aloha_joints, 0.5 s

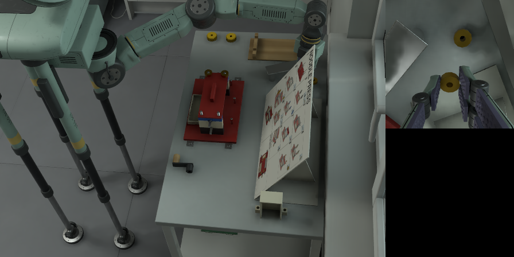R joints -36 105 111 44 54 92 -64, 865 143 70, -10 -18 -98, 87 -50 0, 24. Torso joints 619. Base. Camera 840 -1179 1560, -17 57 -80, 98 15 -11
[-0.635, 1.832, 1.942, 0.773, 0.941, 1.602, -1.122, 0.20, 0.619, 0.000, 0.000, 0.000]

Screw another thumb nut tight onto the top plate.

[-1.051, 1.940, 1.694, 1.427, 0.980, 1.539, -1.434, 0.13, 0.619, 0.000, 0.000, 0.000]
